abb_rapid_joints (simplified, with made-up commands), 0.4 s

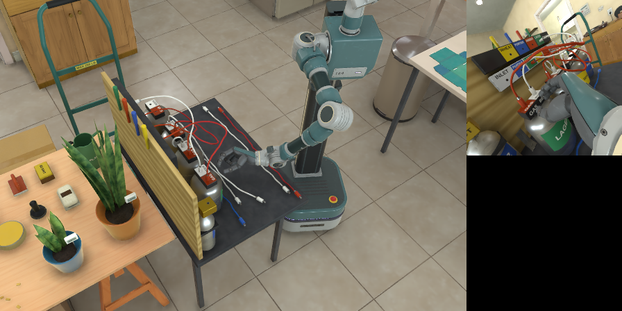R joints 84 -11 146 102 97 -51 -99, 384 -512 914, 53 -81 -26, -77 -59 24, 22, tips 15 28 124, 24 65 125, 7 65 126, -10 40 66, -21 39 59. Torso joints 736. Base. Camera 1500 -564 2334, -64 5 -77, 7 100 1
MoveAbsJ [84.3,-11.5,146.2,102.3,97.5,-51.3,-98.6], v10, fine, tool0;
g_MoveTo 21.6;
Set_thumb [14.9,28.4,124.2];
Set_index [23.8,64.8,125.4];
Set_middle [6.7,65.3,125.5];
Set_ring [-9.8,39.9,66.0];
Set_little [-21.1,38.7,59.4];
Set_torso [736.4];
Set_base [0.0,0.0,0.0];

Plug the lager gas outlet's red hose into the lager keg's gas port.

MoveAbsJ [91.1,-2.6,146.0,96.8,92.6,-52.5,-113.9], v200, fine, tool0;
g_MoveTo 21.7;
Set_thumb [15.0,28.5,124.9];
Set_index [23.8,64.9,125.4];
Set_little [-20.8,38.6,59.3];
